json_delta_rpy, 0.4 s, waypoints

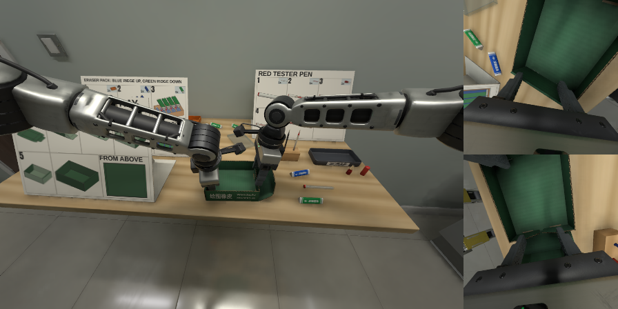R 458 -82 55, 0 15 -99, 100 0 0, 62. L 459 65 45, 42 5 -91, -90 -13 -43, 70. Base. Head 0 40. Camera 121 -1 413, 77 0 -64, 0 -100 0

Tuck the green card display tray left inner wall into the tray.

{"right": {"position": {"x": 1.5, "y": -0.4, "z": -13.0}, "rotation": {"roll": -0.5, "pitch": 0.2, "yaw": 0.0}, "grip": 0.55}, "left": {"position": {"x": 2.9, "y": 6.6, "z": 3.3}, "rotation": {"roll": 0.3, "pitch": 2.0, "yaw": 0.6}, "grip": 0.63}, "base": {"forward": 0.2, "left": 0.0, "turn_left": 0.0}}
